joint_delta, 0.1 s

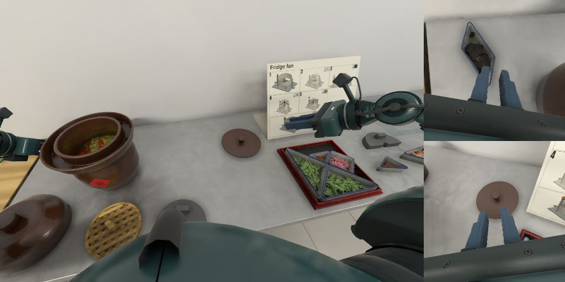R joints 27 107 -44 126 -60 18 -32, 424 -333 195, 64 46 -61, 58 -81 -1, 21. L joints 31 43 -5 79 -122 74 -25, 589 429 91, 57 -22 -79, -36 -93 0, 18. Torso joints 382. Base. Camera 108 -17 510, 68 -15 -72, -22 -98 0

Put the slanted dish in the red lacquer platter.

L500498499498498497499500
